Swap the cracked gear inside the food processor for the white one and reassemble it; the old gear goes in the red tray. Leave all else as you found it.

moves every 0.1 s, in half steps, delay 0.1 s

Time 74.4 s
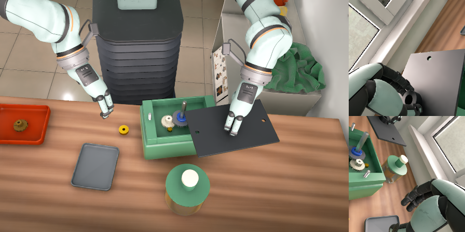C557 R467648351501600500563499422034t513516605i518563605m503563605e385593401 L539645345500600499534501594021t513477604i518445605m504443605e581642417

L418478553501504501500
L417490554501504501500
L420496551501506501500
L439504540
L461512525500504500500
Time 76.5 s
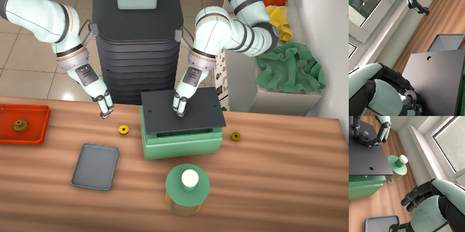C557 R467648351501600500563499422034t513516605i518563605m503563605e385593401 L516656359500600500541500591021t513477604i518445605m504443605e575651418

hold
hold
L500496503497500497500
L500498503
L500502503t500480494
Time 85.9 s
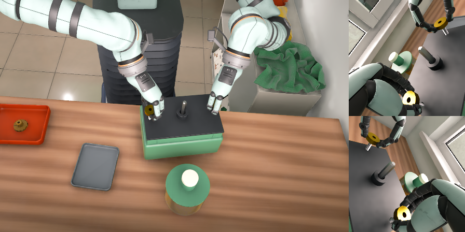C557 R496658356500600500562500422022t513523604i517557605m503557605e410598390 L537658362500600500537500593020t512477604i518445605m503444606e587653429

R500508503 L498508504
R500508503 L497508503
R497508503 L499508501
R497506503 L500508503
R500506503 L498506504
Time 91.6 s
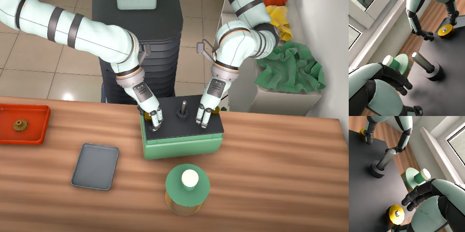C557 R495662355500600500562500422035t511516604i518564605m503564605e410601389 L532662359500600500537500593032t514481604i518437605m503437606e583658428

L529498514t499505500
Rt501500500 Lt499502500
L499496501
hold
hold
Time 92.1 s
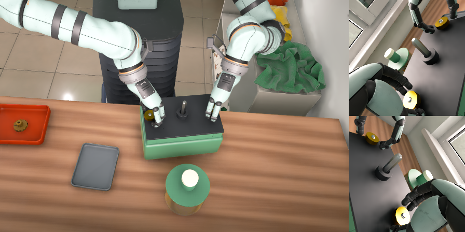C557 R496663355500600500562500422036t512515605i518564605m503564605e410601389 L537663361500600500537500593036t513485604i518437605m503437606e585658431

hold
R501496504
L500496503
hold
hold
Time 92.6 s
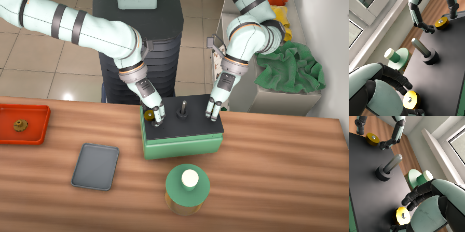C557 R496662356500600500562500422036t512515605i518564605m503564605e411601389 L537662362500600500537500593036t513486604i518437605m503437606e586658431

R520498498 L501498501
R539500492 L504498496
R539500481 L512498481
R530498470 L514498462
R507498464 L503498456
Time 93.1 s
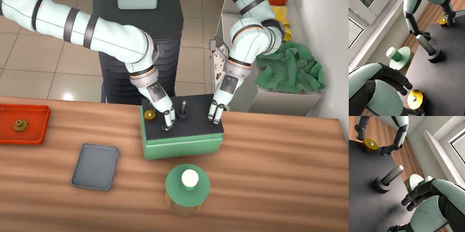C557 R504663352499600500562501422039t514513605i518564605m503564605e419602388 L540663357500600500537500593037t513486604i518437605m503437606e585657429

R488498463t499503499 L485498460t500498500
R469498474t497502499 L467496473
R455498492 L457496491
R458496516t498499500 L460496515t503498501
R470496535t498497501e466504504 L469494534e493514504
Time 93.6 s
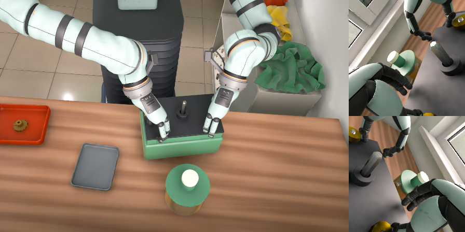C557 R497663347500600500562500422033t512519604i518564605m503564605e413603389 L533663351500600500537500593033t511482604i518437605m503437606e579656424

R486496548 L489496545t503502501
R505496550t501496501 L511498544t502504500
R531496534t502498500 L530498530
R546498512t502499500 L541498512t500503500
R546500485t501500500 L537498490t499502500
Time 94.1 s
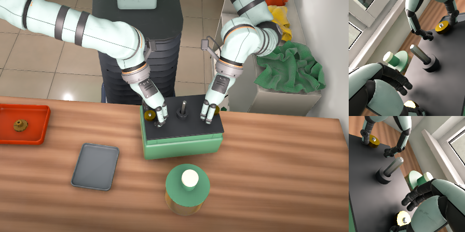C557 R501663356500600500562500422037t512514605i518564605m503564605e415602388 L536663360500600500537500593036t516485605i518437605m503437606e584658430

R536498465 L528498472t497501500
R511498455 L506498462t496499500
R485498454 L485496462t497497500
R460496468 L467496476t499496500e466500474
R448494491 L458496492
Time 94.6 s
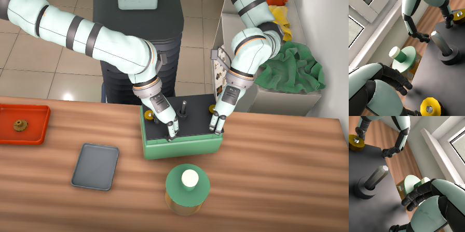C557 R502663345499600500562501422037t512515605i518564605m503564605e418604388 L537663351500600501537500593037t509486605i518437605m503437606e580656425

R451496520 L457496515t503497500
R463496542 L463496534t505499500
R488496552 L485496546t505502500
R510496553 L510496550t503503500
R513498535 L532498538t500502500
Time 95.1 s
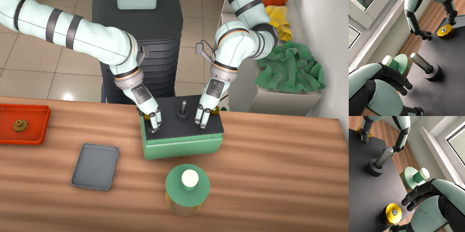C557 R495663354500600500562500422037t512515605i518564605m503564605e410602389 L531663359500600500537500593034t514484604i518437605m503437606e581658427

R506498513 L541498522
L527498508
hold
L499496501
hold
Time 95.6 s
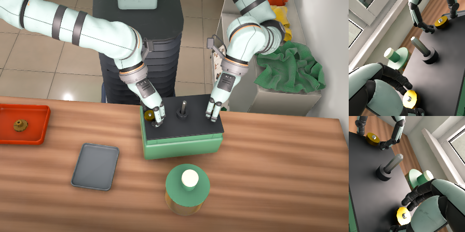C557 R496663356500600500562500422037t512515605i518564605m503564605e410602389 L537663362500600500537500593035t513485604i518437605m503437606e586658431

hold
L501496501
R499498501 L503496497
L509498481e488502490
L513498464e481500482
